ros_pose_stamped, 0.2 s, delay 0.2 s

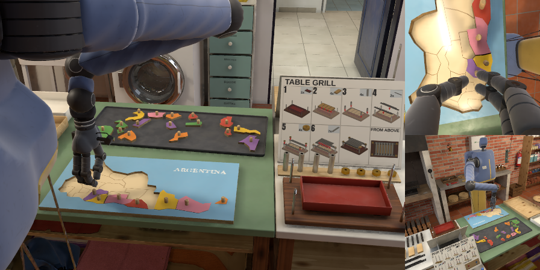R 464 -130 869, -6 0 -100, -96 29 6, 14, tips 0 -19 177, 15 18 179, -15 16 178. Base. Camera -636 -547 1670, 86 5 -50, 5 -100 -2
pose: {position: {x: 0.4645, y: -0.1296, z: 0.8694}, orientation: {x: 0.597, y: -0.802, z: -0.018, w: 0.025}}
gripper: {position: 0.0138}
thumb: {thumb_x: 0.0000, thumb_y: -0.0192, thumb_z: 0.1770}
index: {index_x: 0.0152, index_y: 0.0177, index_z: 0.1786}
middle: {middle_x: -0.0152, middle_y: 0.0164, middle_z: 0.1778}
base: {forward: 0.0000, left: 0.0000, turn_left: 0.000}

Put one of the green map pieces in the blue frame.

pose: {position: {x: 0.5460, y: -0.1842, z: 0.8795}, orientation: {x: 0.460, y: -0.888, z: -0.018, w: 0.024}}
gripper: {position: 0.0141}
thumb: {thumb_x: 0.0000, thumb_y: -0.0192, thumb_z: 0.1771}
index: {index_x: 0.0152, index_y: 0.0175, index_z: 0.1785}
middle: {middle_x: -0.0152, middle_y: 0.0175, middle_z: 0.1779}
base: {forward: 0.0000, left: 0.0001, turn_left: 0.000}
